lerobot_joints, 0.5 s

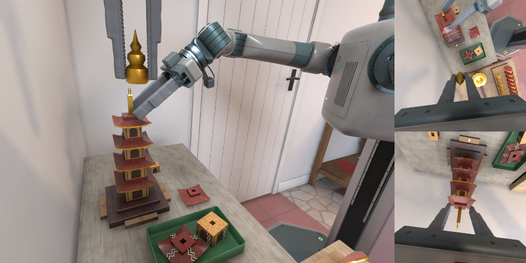R joints 96 -6 -93 88 51 -59 67, 654 309 269, 57 51 -64, -66 75 0, 58. L joints -30 123 38 94 118 -91 141, 543 487 377, 0 1 -100, -88 -47 0, 26. Torso joints 619. Base. Camera 403 718 396, 22 -91 -35, -96 -26 6
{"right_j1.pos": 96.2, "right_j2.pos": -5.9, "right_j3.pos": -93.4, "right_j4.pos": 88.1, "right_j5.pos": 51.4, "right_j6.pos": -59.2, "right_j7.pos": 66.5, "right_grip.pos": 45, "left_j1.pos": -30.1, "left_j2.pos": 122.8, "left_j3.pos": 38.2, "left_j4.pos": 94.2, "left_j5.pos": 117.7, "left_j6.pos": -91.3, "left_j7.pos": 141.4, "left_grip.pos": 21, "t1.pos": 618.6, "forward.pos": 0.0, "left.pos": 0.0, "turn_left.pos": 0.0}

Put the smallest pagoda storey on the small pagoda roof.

{"right_j1.pos": 93.1, "right_j2.pos": 6.1, "right_j3.pos": -96.2, "right_j4.pos": 108.4, "right_j5.pos": 42.7, "right_j6.pos": -63.5, "right_j7.pos": 75.3, "right_grip.pos": 45, "left_j1.pos": -30.3, "left_j2.pos": 122.8, "left_j3.pos": 38.2, "left_j4.pos": 94.2, "left_j5.pos": 117.6, "left_j6.pos": -91.1, "left_j7.pos": 141.4, "left_grip.pos": 0, "t1.pos": 620.5, "forward.pos": 0.0, "left.pos": -0.1, "turn_left.pos": 0.0}
